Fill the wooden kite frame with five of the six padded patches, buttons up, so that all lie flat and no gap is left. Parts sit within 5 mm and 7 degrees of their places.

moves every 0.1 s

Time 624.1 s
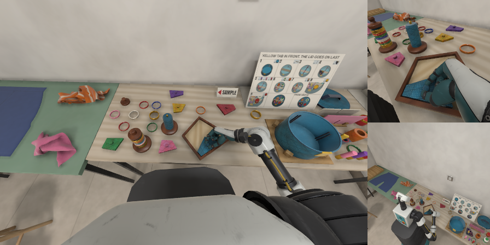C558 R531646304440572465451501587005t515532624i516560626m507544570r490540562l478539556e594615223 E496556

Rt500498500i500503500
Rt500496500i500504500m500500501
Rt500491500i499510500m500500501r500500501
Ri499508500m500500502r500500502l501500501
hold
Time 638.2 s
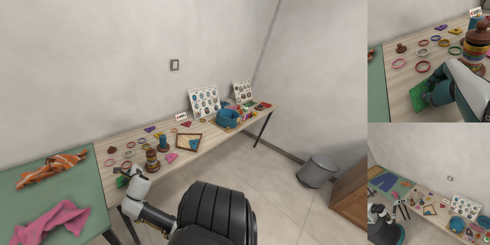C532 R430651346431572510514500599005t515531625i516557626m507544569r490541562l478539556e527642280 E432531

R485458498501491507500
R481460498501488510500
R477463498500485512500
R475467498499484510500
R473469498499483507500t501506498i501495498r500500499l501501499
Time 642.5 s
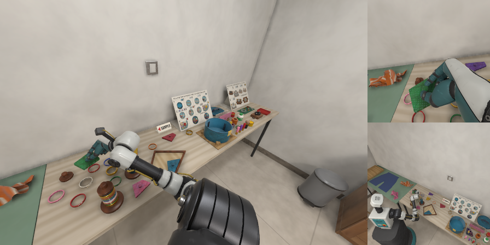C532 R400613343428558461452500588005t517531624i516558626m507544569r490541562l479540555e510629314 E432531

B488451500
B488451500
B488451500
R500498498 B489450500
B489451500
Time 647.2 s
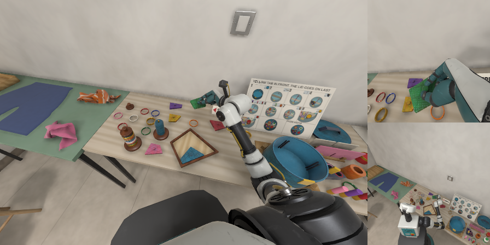C549 R524608375423559525531500595005t516531625i516558626m507544569r490541562l479540555e578621273 E482547

R496520472500486500500
R496524468500483501500
R496526466500482501500
R495527465500482500500
R494526467500482497500
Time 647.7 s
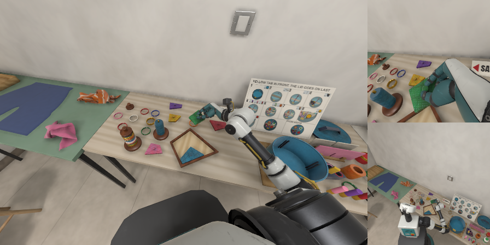C549 R522621359419559503503500600005t516531625i516558626m507544569r490541562l479540555e595613262 E482547

R493526469501483494500
R493526471501484491500
R494527473502485489500
R494528477502488490500
R495529482501490493500
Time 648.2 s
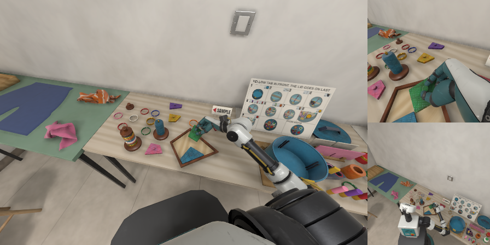C549 R520635345430570484477499597005t516531625i516558626m507544569r490541562l479540555e596614257 E482547

R497526488500494496500
R499520495
R499510499
R499503500
hold
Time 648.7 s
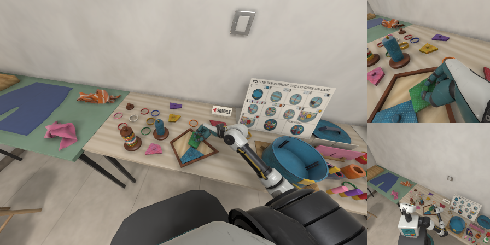C549 R519644342433572481472500596005t516531625i516558626m507544569r490541562l479540555e592618254 E482547

hold
R500499500501502499500
R500499500501503499500
R500500499500504499500
R500501499
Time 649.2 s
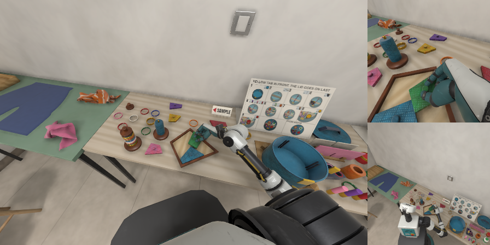C549 R520645342434573484476500597005t516531625i516558626m507544569r490541562l479540555e591619253 E482547

R499502499500502500500
R499504499
R499505500
R499506500
R499506500
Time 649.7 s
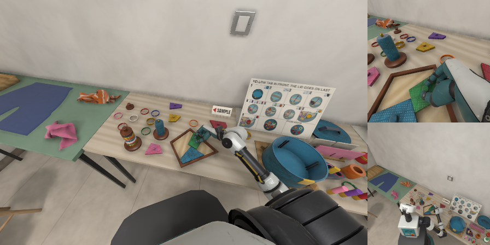C549 R520648342433573484477500597005t516531625i516558626m507544569r490541562l479540555e589620251 E482547

R499505499
R499503499
hold
hold
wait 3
R499499501
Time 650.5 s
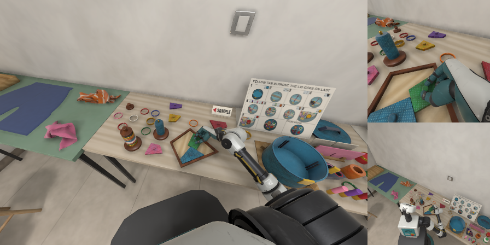C549 R520649342433573484477500597005t516531625i516558626m507544569r490541562l479540555e588621251 E482547

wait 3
Rt500503499i500498499
Rt500499500i500499500
Rt500498500i500502500
Rt500496500i500504500
Rt500490500i499513499m500500501r500500501l500500501
Rt499490499i499511499m500500502r500500502l500500502
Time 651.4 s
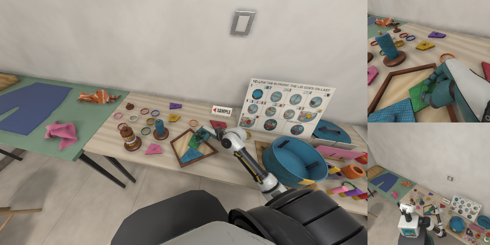C549 R520649342433573484477500597013t516526625i516563626m507544570r490541562l479540555e588621251 E482547

Rt499492499m500499503l500499503
Rt499498500i500501500m500499503r500500502
Rt500501500m499500502r500500502
Rt500505500m499500502r500499502l500500502
Rt500506500i500497500m500501500r500499501l500500501
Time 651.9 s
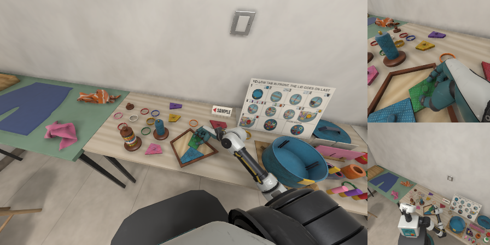C549 R520649342433573484477500597021t516521624i515570625m506543573r490541565l479539559e588621251 E482547

Rm500500498r500500498l500500499
Ri500497499m500500497l501500497
R499497499t499494500i500508500m500500502r500500501l501500501
R499492499t499492500i499510500m500500502l500500502
R499485502i500508500m500500502l500500502
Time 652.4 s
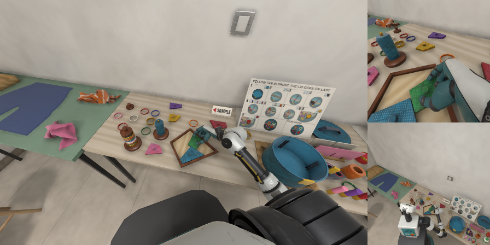C549 R520647342433573484477500597026t515519624i515576625m506543574r490540566l479539559e589621251 E482547

R494478512499500502500i500503500
R489475524499501506500
R483481537498502511500
R480489546497503513500
R477494551497503511500
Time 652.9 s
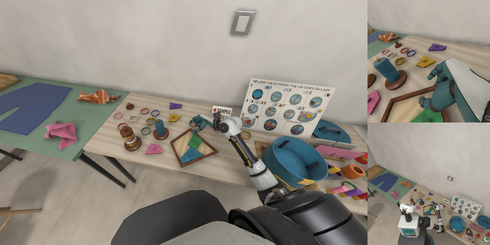C549 R513639358423561484480500598028t515517624i515577625m506543574r490540566l479539560e581624264 E482547

R475496553499503507500
R474497553500503501500
R474498551501504496500
R476498547501504496500
R479499541
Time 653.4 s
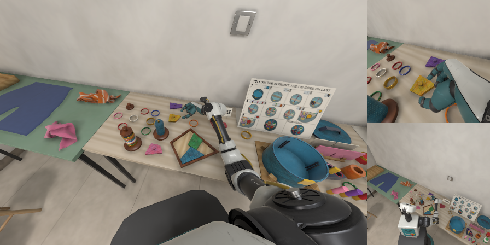C549 R501638384421560487485500599028t515517624i515577625m506543574r490540566l479539560e555624285 E482547

R487503528501502499500
R493507515501502499500
R498506505
hold
hold
